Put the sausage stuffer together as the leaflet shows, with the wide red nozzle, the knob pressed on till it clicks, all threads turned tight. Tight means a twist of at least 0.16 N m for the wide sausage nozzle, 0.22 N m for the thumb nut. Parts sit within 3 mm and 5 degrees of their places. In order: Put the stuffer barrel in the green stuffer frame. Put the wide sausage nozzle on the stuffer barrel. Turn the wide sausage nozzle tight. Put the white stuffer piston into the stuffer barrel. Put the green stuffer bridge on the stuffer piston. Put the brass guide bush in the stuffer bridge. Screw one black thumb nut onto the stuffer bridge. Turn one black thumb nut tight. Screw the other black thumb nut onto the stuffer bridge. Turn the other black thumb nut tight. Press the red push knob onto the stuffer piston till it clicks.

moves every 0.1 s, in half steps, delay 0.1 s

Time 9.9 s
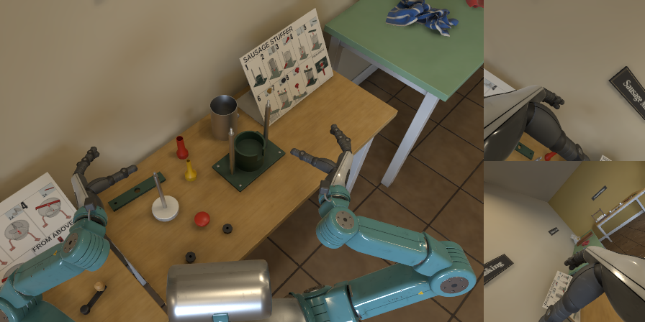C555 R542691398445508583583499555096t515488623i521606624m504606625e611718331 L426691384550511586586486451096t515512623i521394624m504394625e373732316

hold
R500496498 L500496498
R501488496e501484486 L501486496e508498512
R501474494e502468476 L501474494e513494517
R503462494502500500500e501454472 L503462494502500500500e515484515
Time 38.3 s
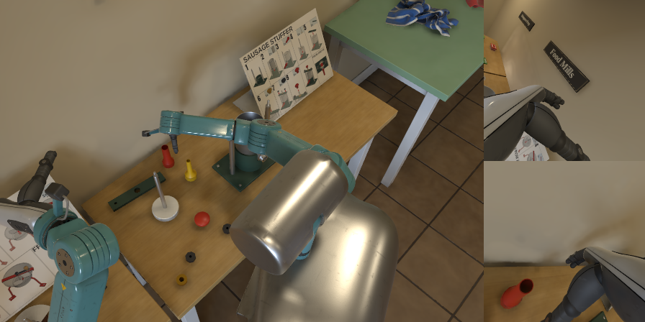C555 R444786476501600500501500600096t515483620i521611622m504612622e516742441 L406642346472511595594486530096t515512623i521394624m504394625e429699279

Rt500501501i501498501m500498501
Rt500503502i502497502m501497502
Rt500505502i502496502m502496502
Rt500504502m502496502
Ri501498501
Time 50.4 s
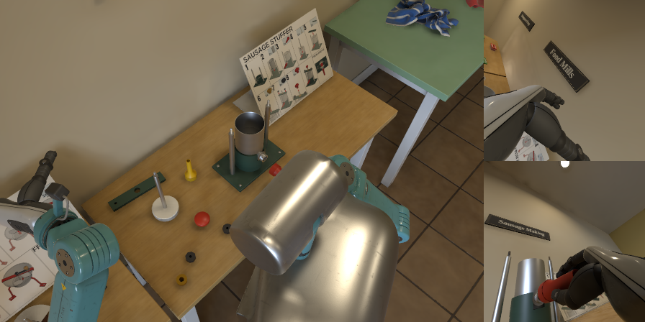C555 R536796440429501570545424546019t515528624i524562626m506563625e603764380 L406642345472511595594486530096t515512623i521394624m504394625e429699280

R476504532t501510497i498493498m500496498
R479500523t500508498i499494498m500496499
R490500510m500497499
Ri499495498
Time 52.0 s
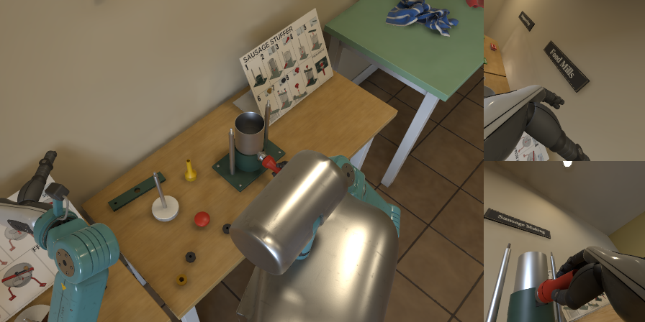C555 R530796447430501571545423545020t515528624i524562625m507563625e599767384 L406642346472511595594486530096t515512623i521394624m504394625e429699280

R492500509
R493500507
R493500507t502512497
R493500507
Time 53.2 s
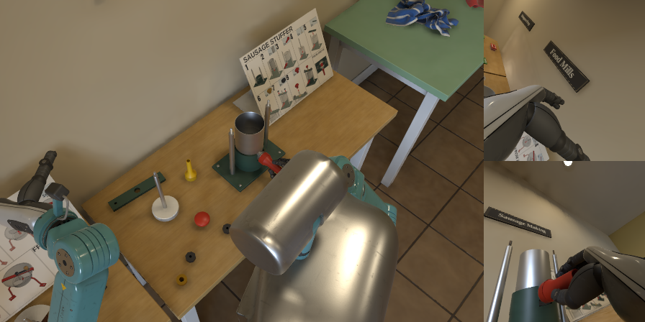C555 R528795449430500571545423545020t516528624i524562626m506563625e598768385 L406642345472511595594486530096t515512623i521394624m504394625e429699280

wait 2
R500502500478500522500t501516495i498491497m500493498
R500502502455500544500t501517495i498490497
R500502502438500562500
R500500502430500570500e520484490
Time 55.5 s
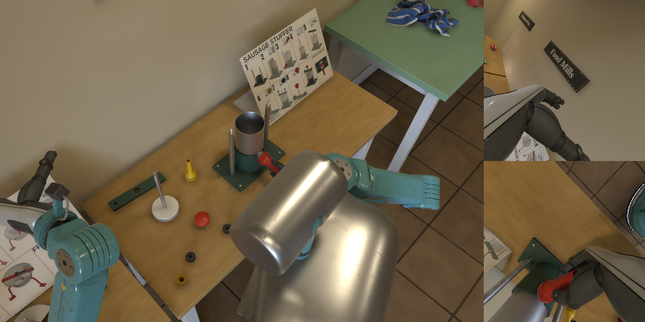C555 R527795450430500571500600500020t515528624i524562626m507563625e620741392 L406642345472511595594486530096t515512623i521394624m504394625e429699280

R498502500517500483500t500499500i500501500m500501500
R500502502538500462500t500499500i500502500m500502500
R500500502557500444500t500499500i500502500m500503500
R500500500570500432500t500498500i500503500m500503500
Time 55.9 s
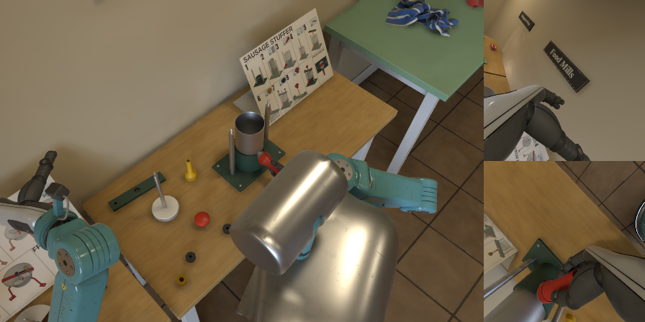C555 R527796450430500571519597518024t515526625i524564626m507565626e616748389 L406642346472511595594486530096t515512623i521394624m504394625e429699280

R500500500575500425500t499496500i500506500m500504500
R498500500577500423500
R498500500577500423500t500499500i500503500e456552486
R498500498577500425500t500502500
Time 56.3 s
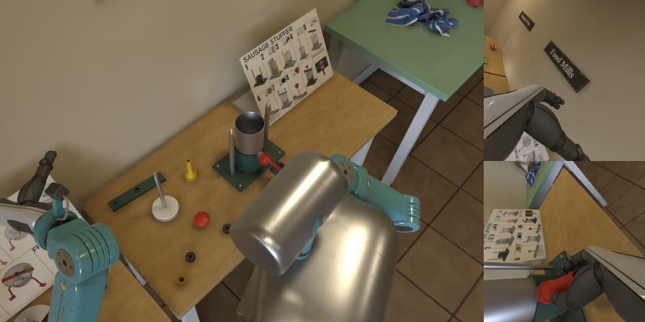C555 R527796450429501571561552560032t515522625i524570626m507569626e607760384 L406642345472511595594486530096t515512623i521394624m504394625e429699280

R500500500577500425500
R500500500577500425500
R498500500572500428500e475520524
R498500500565498435500
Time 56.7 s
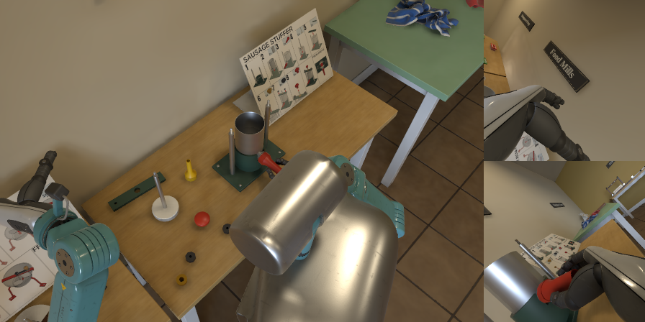C555 R528796450430501571569477568031t515524625i524570626m507569626e600767386 L406642345472511595594486530096t515512623i521394624m504394625e429699280

R500498500547498454500
R500500500522500478500
hold
hold
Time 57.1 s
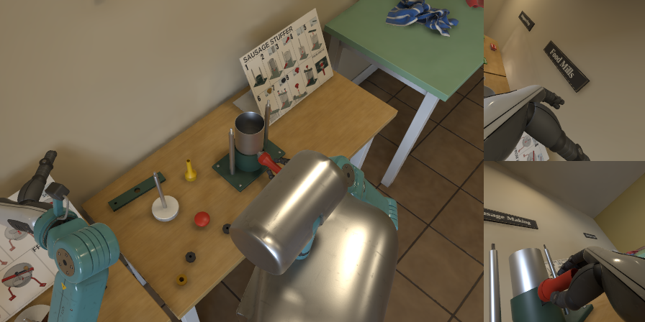C555 R527796450430501571557441557030t515524625i524570626m507569626e599767388 L406642346472511595594486530096t515512623i521394624m504394625e429699280

hold
R500500500500500502500t500504500i500495500m500496500
R500500500497500504500t500506500i500493500m500494500
R500500500495500505500i500493500m500494500
R502500500490500510500t500505499i499497499m500495499
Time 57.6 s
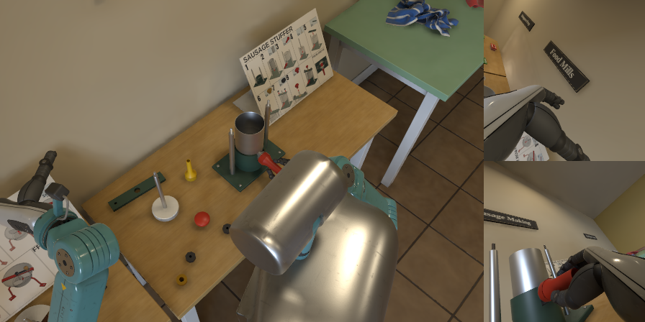C555 R527796450430500571558443558023t515528625i524566626m507565626e599767388 L406642346472511595594486530096t515512623i521394624m504394625e429699280

R500500500472500527500t500505498i499495498m500497498
R500500500453500546500t501511497i499493498m499496498
R500500500437500564500t502513497i499493498m499495498e520484481
R502500500428500572500
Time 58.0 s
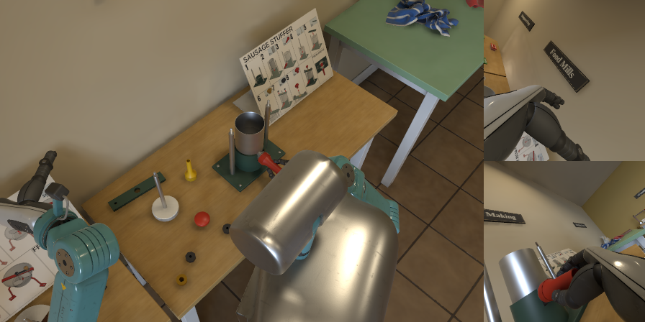C555 R527796450430501571568474568020t514528624i524564626m506564625e601766385 L406642346472511595594486530096t515512623i521394624m504394625e429699280

R500500500425500575500t503514496i498492498m500494498
R500500500425500575500t504516495i498491497e535466496
R500500500423500575500t504517495i498490497m500493497
R500500500423500575500
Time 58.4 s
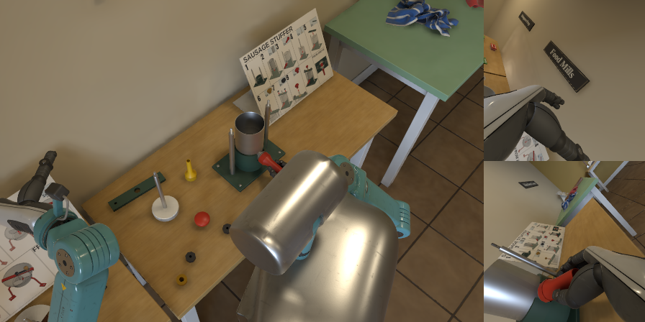C555 R527796450430500571562548562019t514529624i524564626m506563625e608759384 L406642345472511595594486530096t515512623i521394624m504394625e429699280

R500502500423500575500
R500502500425500574500
R500502498430500568500
R500500500440502558500e531436542
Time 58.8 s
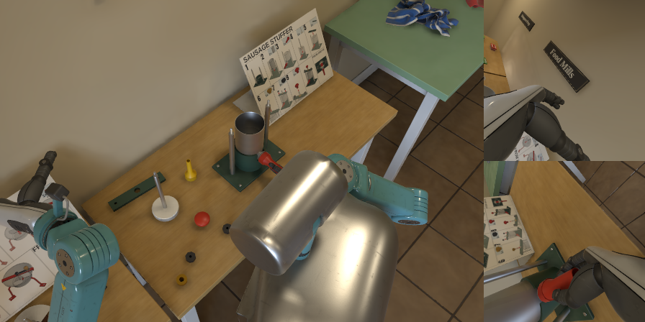C555 R527796450429500571521595521019t514529624i524564626m506563625e617746390 L406642345472511595594486530096t515512623i521394624m504394625e429699280

R500500500463500534500
hold
R500502500498500502500t503514496i498491497m500495498
Rt503512497i499493498m500497499
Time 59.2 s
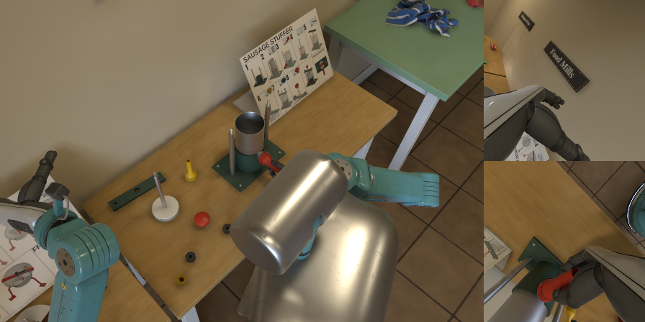C555 R527795450430500571500600500019t514529624i524564626m506563625e620740394 L406642346472511595594486530096t515512623i521394624m504394625e429699279

Rt503514496i498492497m500496498
R500502500503500496500t502507498i499496499m500498499
R500502500505500495500t500501500i499500500m500499500
R500502500517500483500t500499500i500501500m500501500
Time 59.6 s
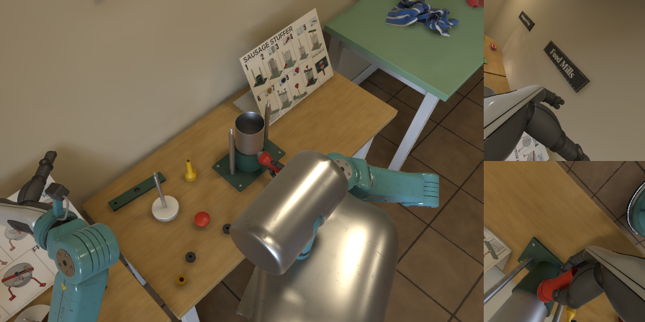C555 R527796450430500571501600501020t514528624i524564625m506563625e619741393 L406642345472511595594486530096t515512623i521394624m504394625e429699279

R500502500536500462500t500499500i500502500m500502500
R500500500555500443500t500499500i500502500m500503500
R500500500570500432500t500499500i500503500m500503500
R500500500575500426500t499497500i500503500m500503500
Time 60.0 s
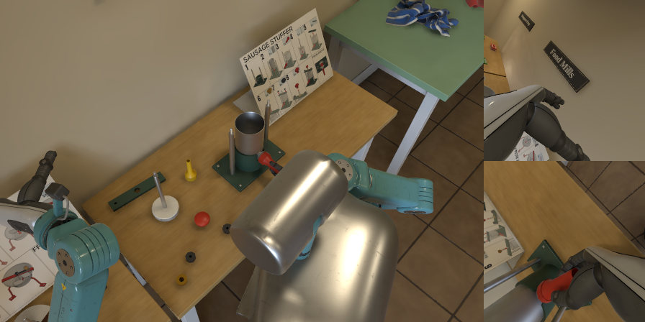C555 R527796450430501571530591529025t515525625i524566626m506565625e614751389 L406642346472511595594486530096t515512623i521394624m504394625e429699279

R500500500577500425500
R500500500577500423500t500499500i500502500m500502500e456552486
R498500500577500423500i500501500m500502500
R498498502577500425500
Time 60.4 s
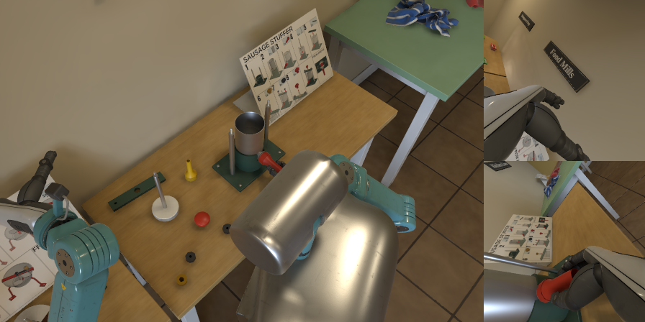C555 R527796450430501571567534566030t514523625i524569626m506568625e605762386 L406642345472511595594486530096t515512623i521394624m504394625e429699280

R498498500577500425500
R500498500572498428500e475520524
R500500500565498435500
R500500500547498454500
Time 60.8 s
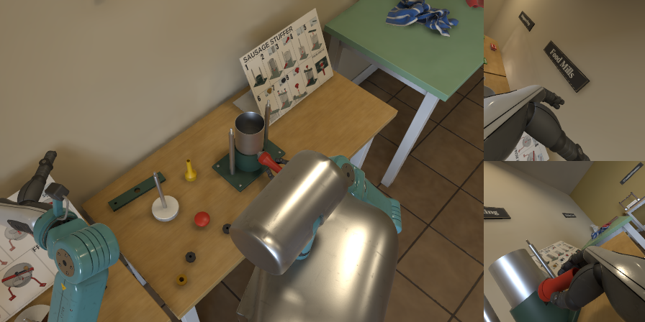C555 R527796450430501571565460565031t515524625i524570626m506569625e600767389 L406642345472511595594486530096t515512623i521394624m504394625e429699280

R500500500524500478500
hold
hold
hold
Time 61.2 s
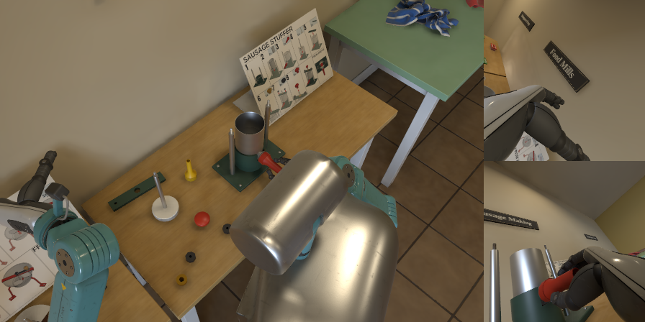C555 R527796450430500571557441557031t515524625i524570626m506569625e599767390 L406642346472511595594486530096t515512623i521394624m504394625e429699280

R500500500498500502500t501506500i500494500m500496500
R500500500495500503500
R500500500495500505500t500506500i500494500m500496500
R500500500490500510500t500505500i500499500m500495500
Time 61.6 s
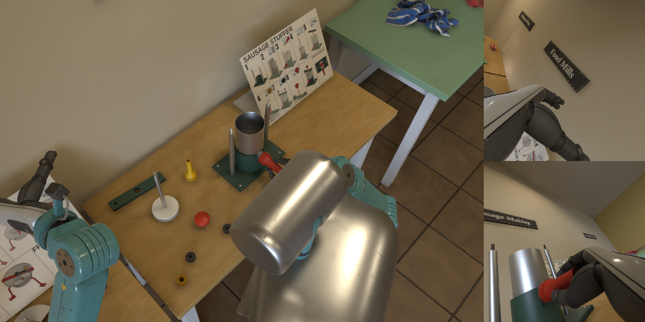C555 R527796450430500571559443558022t515528625i524566626m506566625e599767390 L406642346472511595594486530096t515512623i521394624m504394625e429699280

R498500500472500527500t500503499i499497499m500499500
R498500500453500546500t501509497i499493498m500496498
R500502500438500562500t502512496i499492497m500495497e519484485
R500502500428500572500i499492498
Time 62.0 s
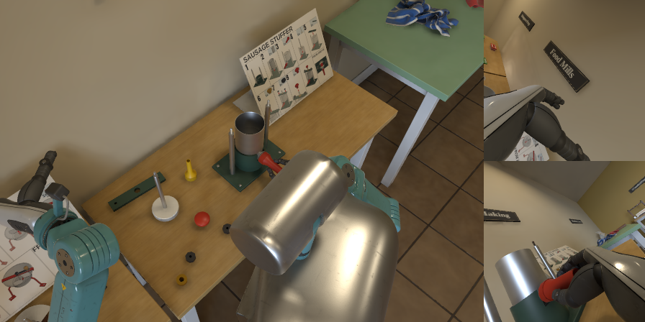C555 R527796450430500571570482569020t515530624i524564625m506565625e601765387 L406642345472511595594486530096t515512623i521394624m504394625e429699280

R500502500423500575500t502514496i498492498m500494498
R500502500423500575500t502515496i498491498
R500502500423500575500t502516495m499494498e541458512
R500502500423500575500
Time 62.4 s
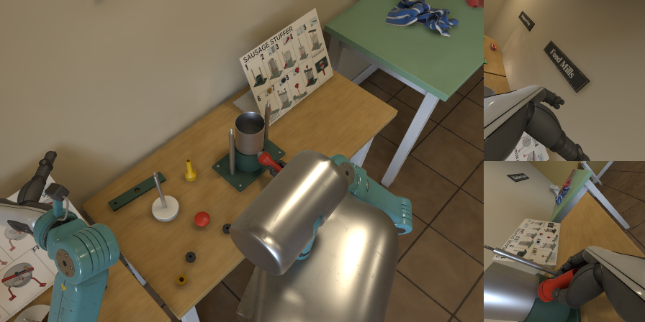C555 R527795450429500571559556558020t515530624i524564626m507564625e609758386 L406642345472511595594486530096t515512623i521394624m504394625e429699279

R500502500423500575500
R500502500425502575500
R500502500430502568500
R500502500441500556500
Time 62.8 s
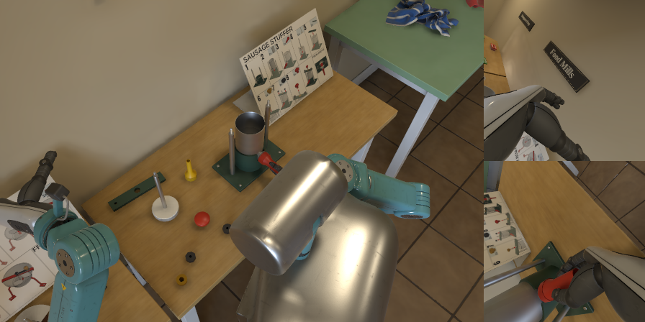C555 R527795450430500571516598516019t515529624i524564626m506564625e617745392 L406642345472511595594486530096t515512623i521394624m504394625e429699280

R500502500465500534500
hold
R500504500498500502500
hold
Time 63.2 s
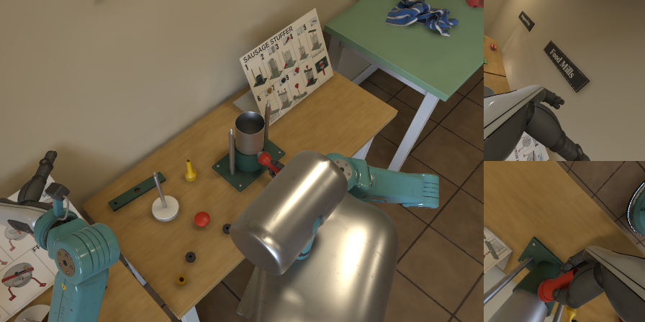C555 R527795450430500572500600500019t515529624i524564626m506564625e619741394 L406642345472511595594486530096t515512623i521394624m504394625e429699280

hold
R500500500500500500500
hold
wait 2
R500502500503500494500t501510498i499495499m500497499
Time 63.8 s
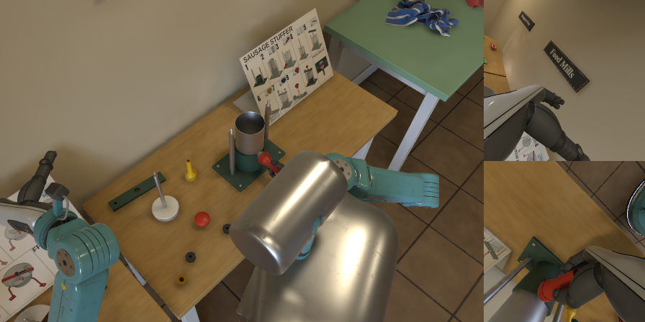C555 R527795450430500572499600499019t515530624i524564626m506564625e620741394 L406642346472511595594486530096t515512623i521394624m504394625e429699280

R502504500510498490500t500502500i500499500m500499500
R502504500528498471500t500499500i500501500m500501500
R500504500548500452500t500499500i500502500m500502500
R500502502565500437500t499499499i500503500m500503500
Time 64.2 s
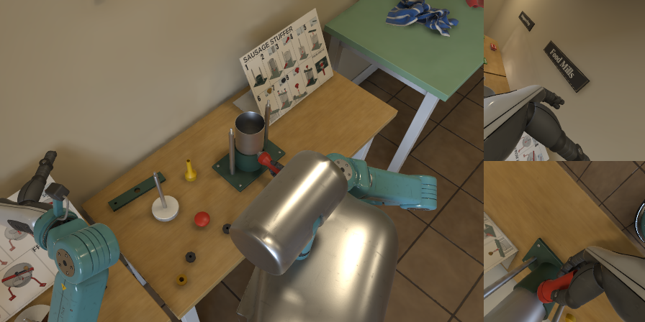C555 R527796450430500571519597518024t516526625i524565626m506565625e617746392 L406642346472511595594486530096t515512623i521394624m504394625e429699280

R500500500572500428500t499499499i500503500m500503500
R498500500577500423500t498499499i500503500
R498500500578500421500
R498500500579500423500
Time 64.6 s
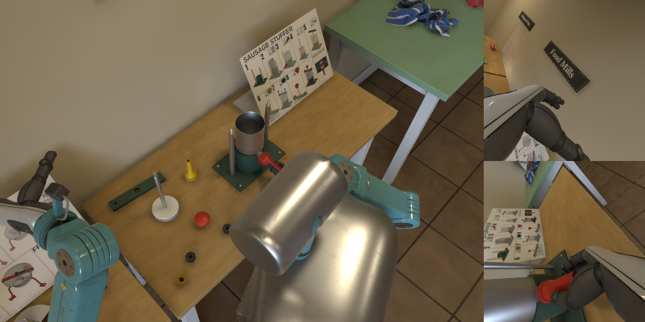C555 R527796450429501571561553560029t515524624i524568626m506568625e608759386 L406642345472511595594486530096t515512623i521394624m504394625e429699280

R500500500579500423500
R498500500577500423500i500501500e465532512
R500500500575500425500t500501500
R500498500570500432500m500501500
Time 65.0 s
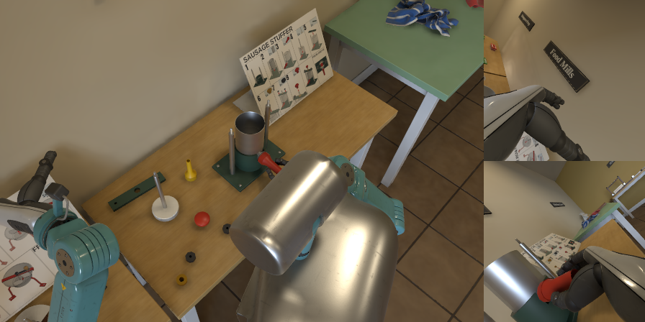C555 R527796450430501571569477569029t515524624i524569626m506568625e601766387 L406642346472511595594486530096t515512623i521394624m504394625e429699280

R500500498559500444500t501500500
R498500500535498466500
R498500500512498488500
Rt500500501
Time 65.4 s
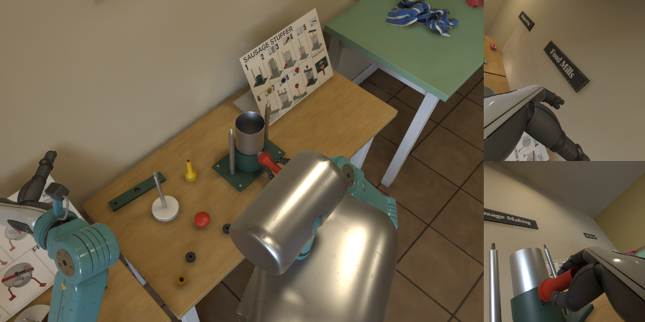C555 R527796450429501571557441557030t515524624i524570626m506569625e599767390 L406642346472511595594486530096t515512623i521394624m504394625e429699280

R500500500
Rm501501500
Rt500505500i500493500m501496501
R500500500498500502500t500506500
R500500500495500503500t500506499i500493499m500495500
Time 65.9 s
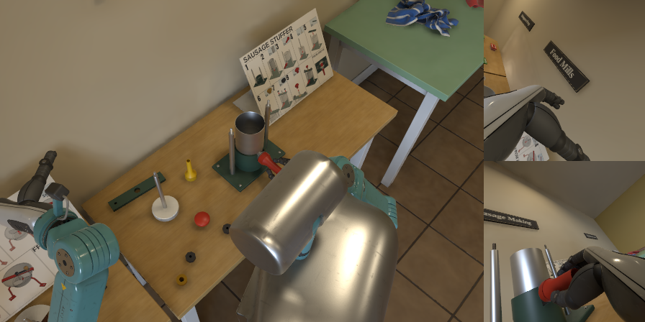C555 R527796450429500571557442558023t515528625i524565626m507566626e599767390 L406642346472511595594486530096t515512623i521394624m504394625e429699280

R500500500495500505500t500501499i499497499m500499499
R500500500483502517500t501507498i499494498m499497498
R500500500462502538500t501514497i498492498m499494498e508494489
R502500500445500557500t502518495i498490497m499493497
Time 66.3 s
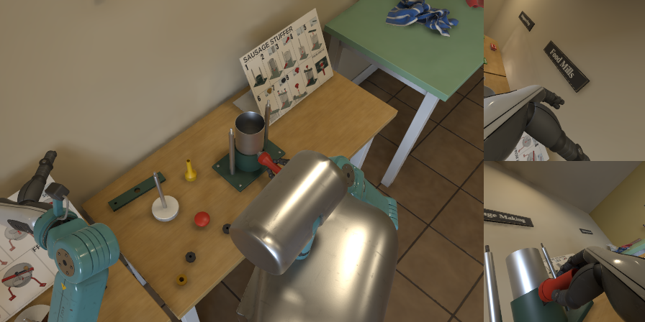C555 R527796450430501571565459564020t514529624i524564626m506564625e600767388 L406642346472511595594486530096t515512623i521394624m504394625e429699280

R502502500432500569500
R502502500425500574500t503517495i498489497m500493498
R500502500423500575500e534468492
R500502500423500575500
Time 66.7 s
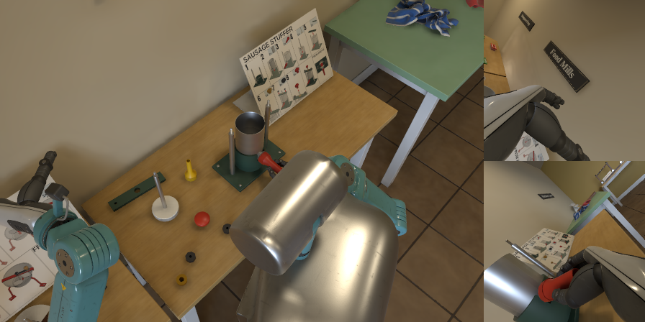C555 R527796450430500571568530567019t515529624i524564626m506563625e605762385 L406642345472511595594486530096t515512623i521394624m504394625e429699280

R500502500423500575500
R500502500423500575500e544444527
R500502500423502575500
R500502500428502572500
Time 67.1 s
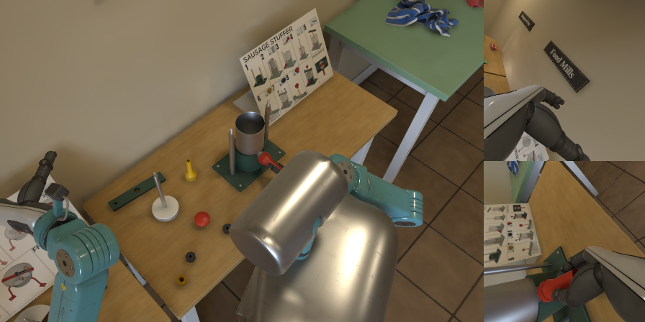C555 R527796450430500571533589533019t515529624i524563626m506563625e614751389 L406642345472511595594486530096t515512623i521394624m504394625e429699280

R500502500435500563500
R500502500453500546500
R500502500476500522500
hold
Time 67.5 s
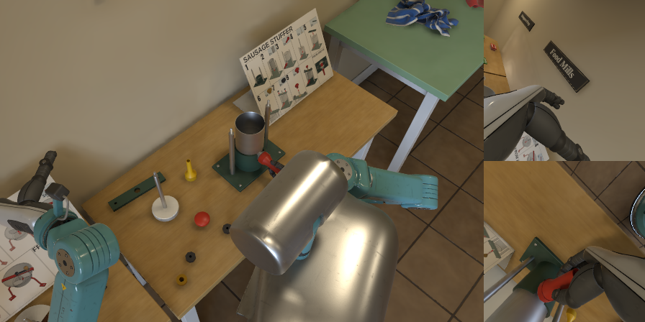C555 R527795450430500571500600500019t515529624i524563626m506563625e619741393 L406642346472511595594486530096t515512623i521394624m504394625e429699280

hold
hold
R500502500503500496500t501509498i499495499m500497499
R500502500510500490500t501500500i500499500m500499500
R500502500528500471500t500499500i500501500m500501500
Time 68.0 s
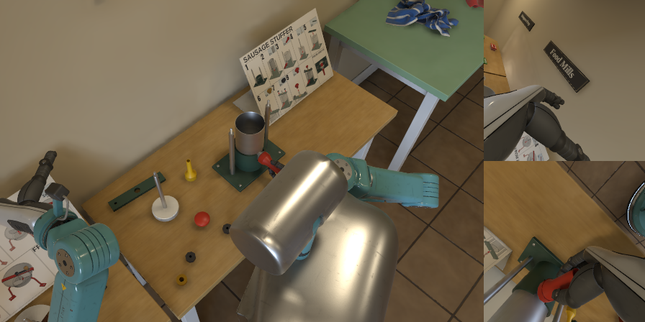C555 R527795450430500571501600501020t515529624i524564626m506563625e619742393 L406642345472511595594486530096t515512623i521394624m504394625e429699280

R500502500548500452500t500499500i500502500m500502500
R500502502565498437500t499499500i500502500m500503500
R500502502573500426500t499498500i500503500m500503500
R500500500577500423500t499497500i500505500m500504500
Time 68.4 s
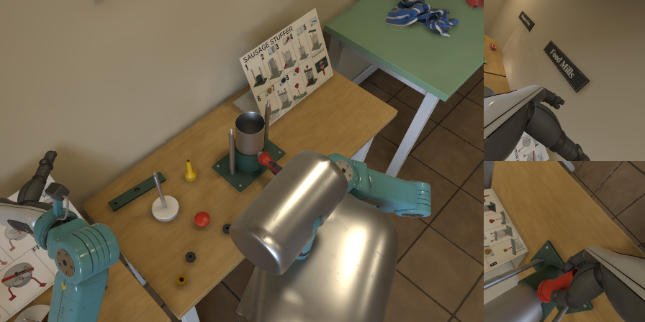C555 R527796450429500571536586536025t515525625i524566626m506565625e613753388 L406642345472511595594486530096t515512623i521394624m504394625e429699280

R500498500577500423500t499497499i500504499
R500500500577500425500t500499499i500502499e457546490
R498500500577500425500t500501500m500501500
R498500500577500425500
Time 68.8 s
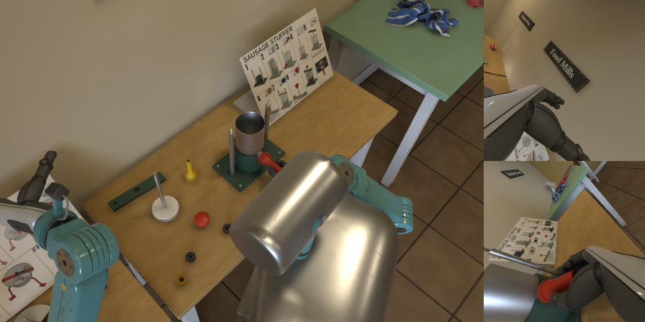C555 R527796450430501571569525568031t515523624i524570625m506569625e604763386 L406642345472511595594486530096t515512623i521394624m504394625e429699280

R498500500575500425500
R498498500570498432500e479516527
R500498500560498442500
R500500500535500466500
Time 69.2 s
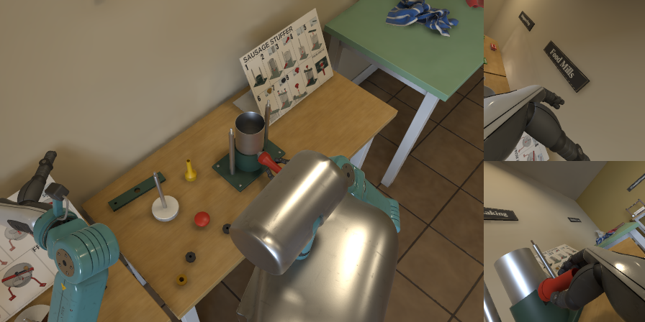C555 R527796450429501571563454563030t515524625i524570625m506569625e599767390 L406642345472511595594486530096t515512623i521394624m504394625e429699280

R500500500512500488500
hold
hold
hold
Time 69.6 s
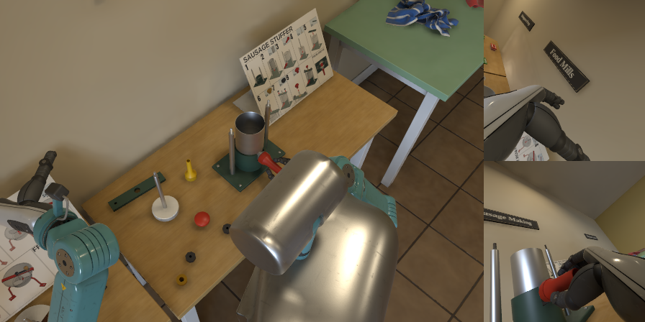C555 R527796450429500571557441557030t515524625i524570625m506569625e599767390 L406642346472511595594486530096t515512623i521394624m504394625e429699280

R500500500498500502500t500506500i500496500m500495500
R500500500497500504500
R500500500495500505500t500506500i500496500m500495500
R500500500490500510500t500502500i500496500m500499500
R500500500472500527500t500500499i500495500
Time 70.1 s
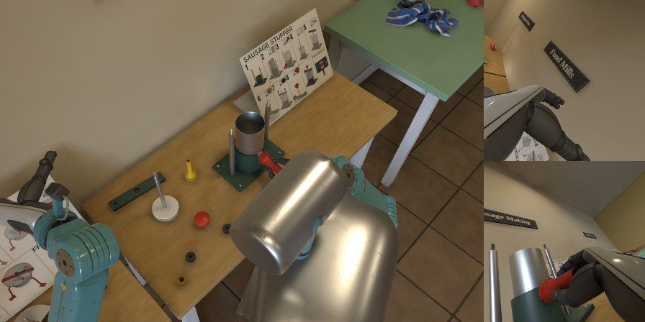C555 R527796450429500571559445559022t515529625i524566625m506565626e599767390 L406642346472511595594486530096t515512623i521394624m504394625e429699280

R500500500453500546500t501507498i499498499m500496498
R500500500438500562500t502513497i499497499m500494498e519486483
R500502500428502570500t502515496i498496498m500493497
R500502500423502575500t502515495i499494498m500492497
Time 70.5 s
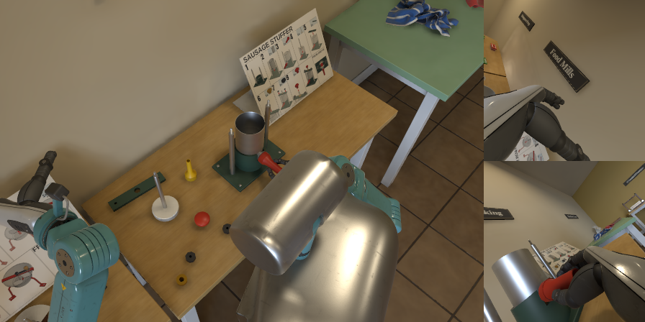C555 R527796450429500571571491570020t515530624i524565625m506565625e603765386 L406642345472511595594486530096t515512623i521394624m504394625e429699280

R500502500423500577500t502516495i498493498e535466498
R500502500425500575500t502517495i499492498m500491497
R500502500423500575500
R500502500423500575500
